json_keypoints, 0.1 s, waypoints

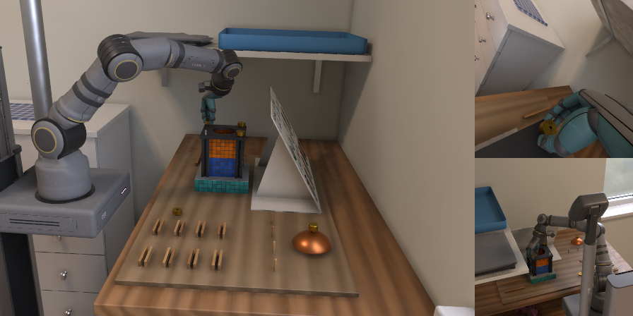R 404 281 997, 0 0 -100, -49 87 0, 18, tips 13 23 104, 20 54 106, 5 55 105. Base. Camera 579 -1007 1344, -6 94 -34, 100 8 3
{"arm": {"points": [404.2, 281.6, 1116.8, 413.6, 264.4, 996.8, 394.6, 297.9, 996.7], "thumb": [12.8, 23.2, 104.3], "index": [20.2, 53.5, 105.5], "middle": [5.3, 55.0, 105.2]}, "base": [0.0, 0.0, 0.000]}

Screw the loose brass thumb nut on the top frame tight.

{"arm": {"points": [404.3, 281.2, 1117.0, 401.7, 269.7, 997.0, 406.5, 292.5, 997.0], "thumb": [13.6, 31.8, 102.2], "index": [19.2, 47.6, 103.7], "middle": [5.2, 49.8, 103.2]}, "base": [0.0, 0.3, 0.000]}
